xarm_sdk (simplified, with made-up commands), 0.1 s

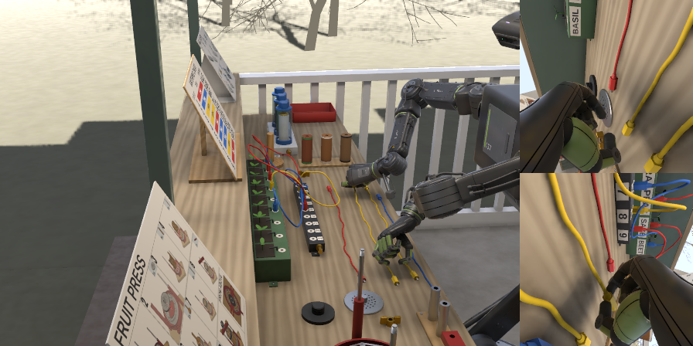R 387 -453 23, 0 -74 -67, 100 -1 1, 2, tips 18 35 105, 18 59 107, 6 45 63, -10 44 56, -22 42 51. L 393 117 45, 2 71 -71, -100 2 0, 12, tips 18 -28 106, 17 -66 108, 7 -43 74, -10 -40 66, -21 -39 60. Base. Camera 812 1384 886, -4 -92 -40, -100 5 -2
right.set_servo_cartesian([387.4, -452.6, 23.2, 179.5, 48.0, 89.0])
right.set_gripper_position(14)
right.move_thumb(17.7, 35.4, 105.5)
right.move_index(18.2, 59.3, 107.2)
right.move_middle(6.0, 44.6, 62.5)
right.move_ring(-9.8, 43.7, 56.0)
right.move_little(-22.3, 41.6, 51.0)
left.set_servo_cartesian([393.3, 117.1, 44.5, -179.6, 45.0, -90.8])
left.set_gripper_position(104)
left.move_thumb(17.8, -28.0, 106.4)
left.move_index(17.4, -66.1, 107.7)
left.move_middle(6.5, -43.4, 73.9)
left.move_ring(-9.8, -40.0, 65.8)
left.move_little(-21.4, -38.7, 59.6)
base.move(0.0, 0.0, 0.0)

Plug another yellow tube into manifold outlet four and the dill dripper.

right.set_servo_cartesian([387.9, -463.6, 23.6, 179.2, 48.1, 88.8])
right.set_gripper_position(0)
right.move_thumb(18.8, 44.3, 101.2)
right.move_index(19.9, 50.3, 102.2)
right.move_middle(6.0, 44.7, 62.5)
right.move_ring(-9.9, 43.8, 55.8)
right.move_little(-22.0, 41.6, 51.2)
left.set_servo_cartesian([389.7, 113.8, 38.3, -179.6, 47.9, -90.8])
left.set_gripper_position(109)
left.move_thumb(18.3, -27.6, 106.6)
left.move_index(17.3, -65.9, 107.7)
left.move_middle(6.5, -43.9, 73.4)
left.move_ring(-9.8, -40.0, 65.7)
left.move_little(-20.8, -38.6, 58.9)
